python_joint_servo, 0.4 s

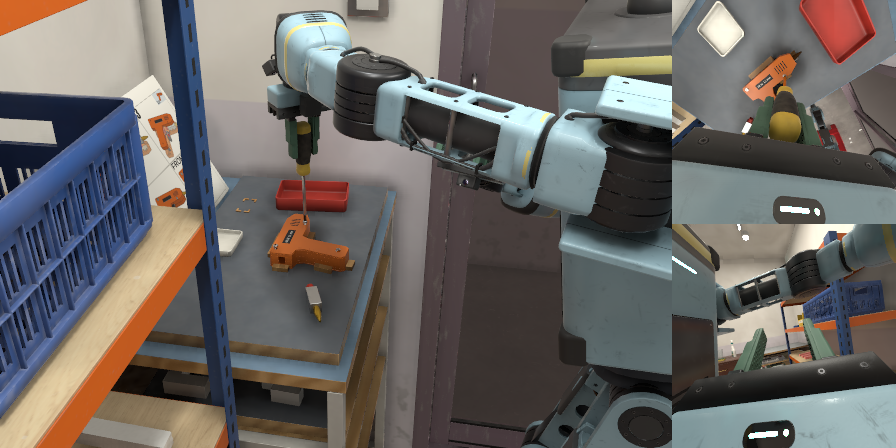R joints 5 19 -30 129 -58 42 -86, 259 10 1134, 6 87 48, 100 -9 3, 52. L joints 104 -6 -92 44 -86 91 14, 558 -32 1075, 0 0 -100, -60 -80 0, 29. Torso joints 509. Base. Camera 16 989 1571, 37 -79 -49, -91 -42 0
right.servo_j([0.095, 0.338, -0.516, 2.257, -1.005, 0.729, -1.504])
right.gripper.move(0.052)
left.servo_j([1.811, -0.108, -1.599, 0.773, -1.495, 1.593, 0.242])
left.gripper.move(0.029)
torso.move(0.509)
base.move(0.000, 0.000, 0.000)

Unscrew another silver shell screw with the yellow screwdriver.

right.servo_j([0.096, 0.338, -0.516, 2.258, -1.005, 0.729, -1.503])
left.servo_j([1.818, -0.103, -1.615, 0.804, -1.487, 1.581, 1.189])
left.gripper.move(0.000)
